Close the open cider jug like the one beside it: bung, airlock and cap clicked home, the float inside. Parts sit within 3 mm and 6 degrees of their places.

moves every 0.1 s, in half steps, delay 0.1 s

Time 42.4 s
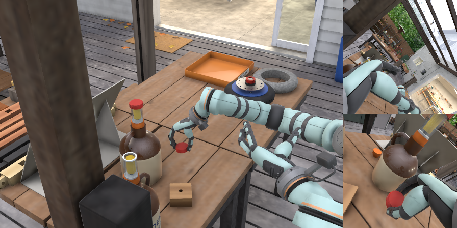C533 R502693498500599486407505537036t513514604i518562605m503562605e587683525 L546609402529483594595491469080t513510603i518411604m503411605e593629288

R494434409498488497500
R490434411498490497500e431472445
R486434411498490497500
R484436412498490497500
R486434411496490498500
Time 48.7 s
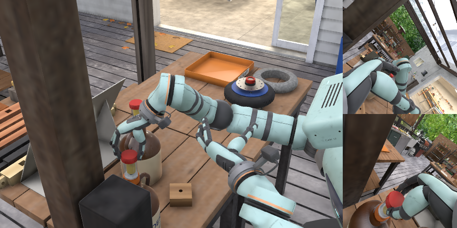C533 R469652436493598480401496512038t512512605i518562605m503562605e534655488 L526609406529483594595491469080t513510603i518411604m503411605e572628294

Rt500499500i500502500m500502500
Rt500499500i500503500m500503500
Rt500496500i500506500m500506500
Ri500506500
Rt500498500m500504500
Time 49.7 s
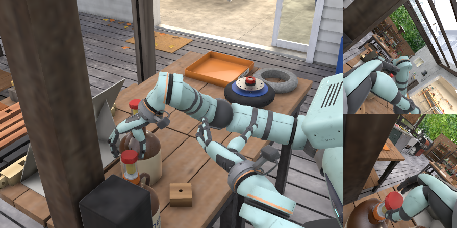C533 R469650436496599487401497512050t512507605i518570605m503570605e534652486 L526609406529483594595491469080t513510603i518411604m503411605e573628294

R523482492521498493500
R535492493511500496500
R543500494504500500500
R535504496
R521508497
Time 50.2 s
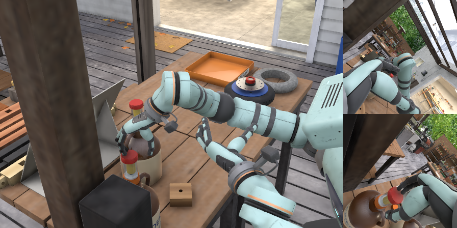C533 R475648435500600500401500511050t512507605i518570605m503570605e535645483 L526609406529483594595491469080t513510603i518411604m503411605e572628294

R513514495
R507520496
R504526495 L503500498
R502530496i500498500
R501530497i500497500m500497501
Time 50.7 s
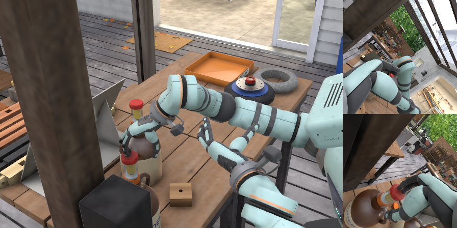C533 R477649435497600500401497511053t512507605i518573605m503573604e535646486 L527609406529483594595491469080t513510603i518411604m503411605e572628294

R499528498i500495501
R499518498m501496502
R502506499i500494501m501495502
R503496498
R505486497i500495500m500496502
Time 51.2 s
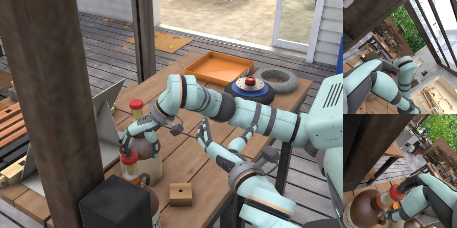C533 R477649435498600500401498511051t512507605i518571606m504571605e535647486 L526609406529483594595491469080t513510603i518411604m503411605e572628294

R507484496m500498501
R510490497i500501500m500501500
Ri500503500m500502499
Rm500502499
hold
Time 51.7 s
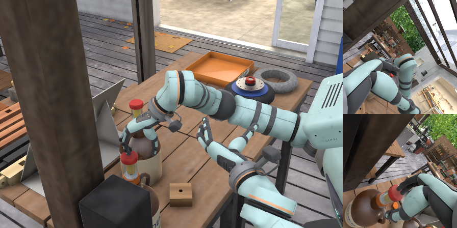C533 R477647435500600500401500511050t512508605i518569606m504570606e535644485 L526609406529483594595491469080t513510603i518411604m503411605e573628294

hold
R504486511t500495500i500506500m500506500
R501474530t500490500i500510500m500510500
R494478554i500509500
R487488574e498528517
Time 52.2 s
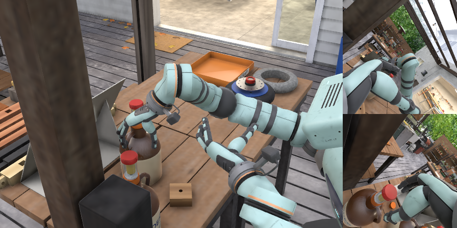C533 R476644440500600500401500511064t512501605i518578606m504577606e536643486 L526609406529483594595491469080t513510603i518411604m503411605e573628294

R483494586
R484496588m500501500
R486492584
R488492579
R493496560
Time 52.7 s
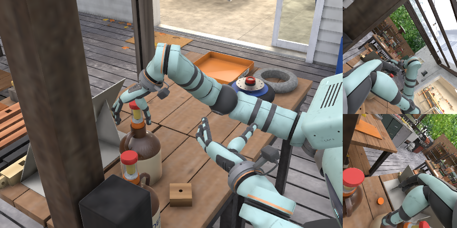C533 R469642463500600500401500511071t512497605i518580606m504580605e538646495 L526609406529483594595491469080t513510603i518411604m503411605e573628294

R496498537
R501498518
hold
hold
hold
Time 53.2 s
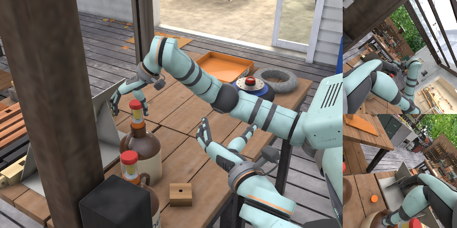C533 R467642471500600500401500511071t512497605i518580606m504580605e540646499 L526609406529483594595491469080t513510603i518411604m503411605e573628293

hold
hold
hold
hold
hold
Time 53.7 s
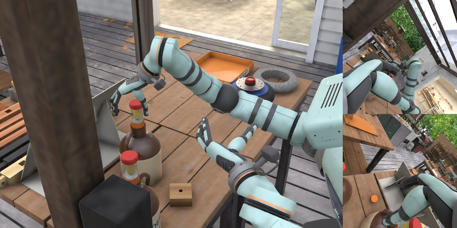C533 R468642471500600500401500511071t512497605i518580606m504580605e540646499 L526609406529483594595491469080t513510603i518411604m503411605e573628293

hold
hold
hold
hold
hold
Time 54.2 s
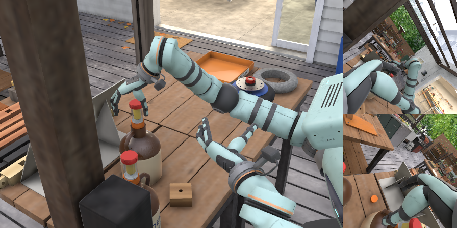C533 R468642471500600500401500511071t512497605i518580606m504580605e540646499 L526609406529483594595491469080t513510603i518411604m503411605e573628293

done
